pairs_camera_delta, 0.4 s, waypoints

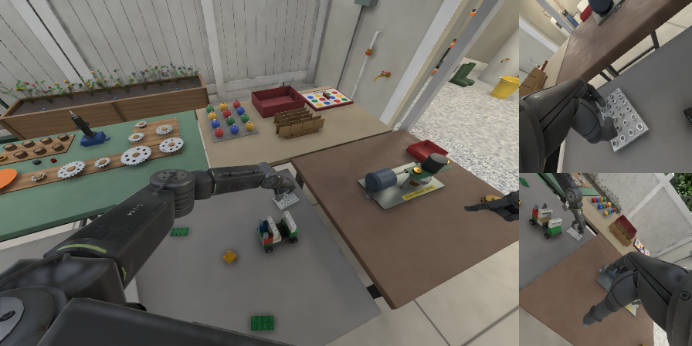R 467 104 361, 0 67 74, -42 -67 61, 60, tips 13 -10 103, 13 87 105, 5 36 62, -8 34 55, -18 33 50. L 108 95 776, 1 67 74, -85 39 -34, 11, tips 14 -23 90, 15 -56 91, 5 -37 62, -8 -34 56, -17 -33 50. Base. Head 10 48. Camera 1431, 0 -67 -75

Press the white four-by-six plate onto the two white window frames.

R: position x=-1 y=-1 z=-1 rotation rx=-0.1 ry=-0.3 rz=+0.5 grip=+1 thumb thumb_x=+0 thumb_y=+1 thumb_z=+0 index index_x=-1 index_y=+2 index_z=-1 middle middle_x=+0 middle_y=+0 middle_z=+0 ring ring_x=+0 ring_y=+0 ring_z=+0 little little_x=+0 little_y=+0 little_z=+0 | L: position x=+4 y=+20 z=+17 rotation rx=+0.5 ry=+0.3 rz=+0.4 grip=-1 thumb thumb_x=+0 thumb_y=+0 thumb_z=+0 index index_x=+0 index_y=+0 index_z=+0 middle middle_x=-1 middle_y=+0 middle_z=+0 ring ring_x=+0 ring_y=+0 ring_z=-1 little little_x=-1 little_y=+0 little_z=+0 | base forward=+0 left=+0 turn_left=+0.0
